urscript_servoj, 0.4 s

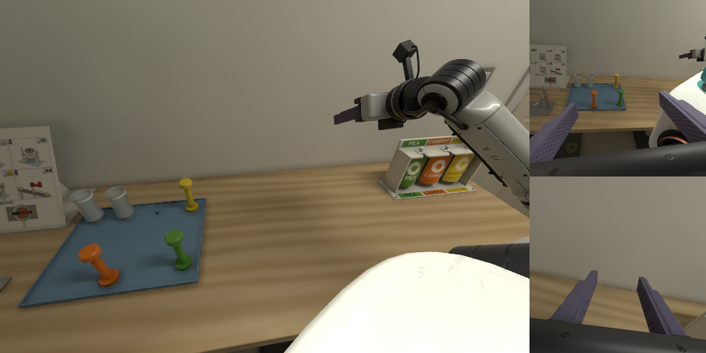R joints 131 120 -97 130 -125 77 35, 382 -605 1161, 74 -46 -50, -52 -85 1, 63. L joints 121 128 -36 130 -18 87 12, 149 272 1325, 68 -65 -34, -61 -76 25, 128. Torso joints 386. Base. Head -43 36. Camera 134 -60 1370, 59 -55 -59, -68 -73 0
servoj([2.2944, 2.0977, -1.6997, 2.2667, -2.1791, 1.3413, 0.6125]) # right
rq_move(130) # right
servoj([2.1128, 2.2331, -0.6271, 2.2676, -0.3159, 1.5148, 0.2059]) # left
rq_move(0) # left
set_torso([0.386])
set_base([0.000, 0.000, 0.0000])
set_head([-0.7519, 0.6274])

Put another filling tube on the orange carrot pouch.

servoj([2.2817, 1.8996, -1.8192, 2.3310, -2.2042, 1.2967, 0.8075]) # right
servoj([2.1106, 2.2313, -0.6250, 2.2660, -0.3161, 1.5144, 0.2070]) # left
set_base([0.000, 0.000, -0.0003])
